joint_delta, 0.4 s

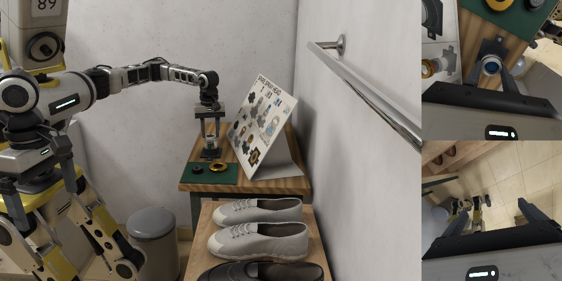R joints 146 74 -125 120 -69 100 -137, 332 -326 1050, 0 0 -100, 0 -100 0, 110. L joints 83 77 -84 104 -91 89 -40, 400 391 905, 0 -1 -100, -92 -38 0, 41. Torso joints 374. Base. Camera 783 -708 1378, -30 87 -39, 95 31 -4

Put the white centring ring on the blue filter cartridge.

R499501499501499499500500 L518499474498499494645491 T501 B500500500
